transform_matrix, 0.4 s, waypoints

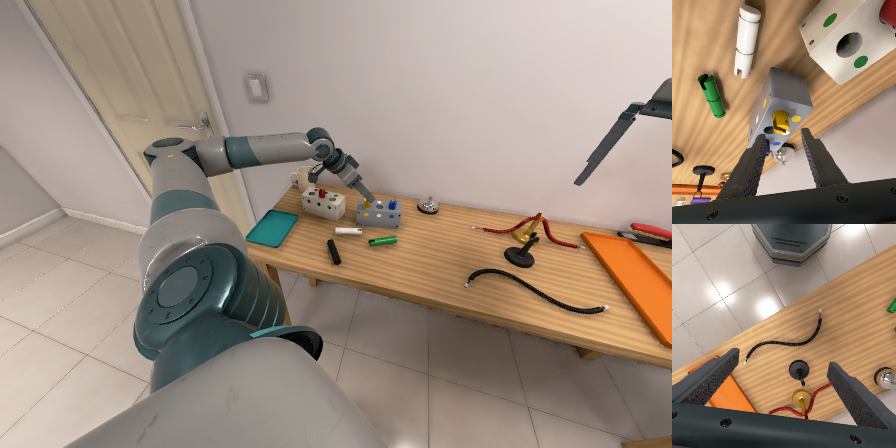R 713 45 345, 0 0 -100, 0 100 0, 128. L 571 553 128, 62 -14 -77, 22 98 0, 50. Camera 104 73 559, 44 62 -65, 82 -58 0
right matrix: -1.000 0.000 -0.003 0.713 0.000 1.000 -0.002 0.045 0.003 -0.002 -1.000 0.345; gripper: 0.128
left matrix: -0.755 0.216 0.619 0.571 0.165 0.976 -0.139 0.553 -0.635 -0.003 -0.773 0.128; gripper: 0.050

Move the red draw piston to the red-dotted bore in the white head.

right matrix: -1.000 0.001 -0.001 0.713 0.001 1.000 -0.001 0.045 0.001 -0.001 -1.000 0.345
left matrix: -0.821 0.285 0.495 0.482 0.244 0.959 -0.148 0.682 -0.517 -0.001 -0.856 0.143
